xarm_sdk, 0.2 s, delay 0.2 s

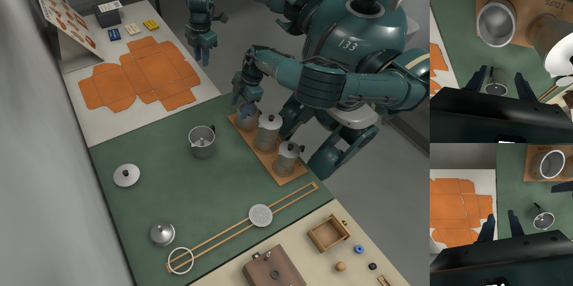R 398 -271 1025, 0 0 -100, -25 97 0, 29. L 351 -81 931, 26 0 -97, 0 100 0, 61. Base. Camera 733 474 1674, -26 -51 -82, -89 46 0
right.set_servo_cartesian([398.0, -270.9, 1024.5, -179.9, 0.0, -165.3])
right.set_gripper_position(227)
left.set_servo_cartesian([351.3, -81.5, 931.2, 179.9, 14.9, 180.0])
left.set_gripper_position(471)
base.move(0.0, 0.0, 0.0)

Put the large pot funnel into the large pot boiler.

right.set_servo_cartesian([398.0, -271.2, 1024.2, -179.8, 0.0, -165.3])
left.set_servo_cartesian([463.6, -29.2, 927.8, 179.9, 21.1, 180.3])
left.set_gripper_position(212)
